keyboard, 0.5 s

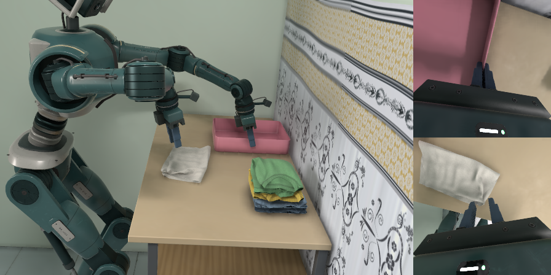R -66 517 1271, 20 97 15, 45 4 -89, 29. L 204 601 1500, 28 96 0, 3 0 -100, 3. Base. Camera 646, 2 37 93, 100 -6 0

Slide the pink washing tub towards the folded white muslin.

L> d1 s50 z2
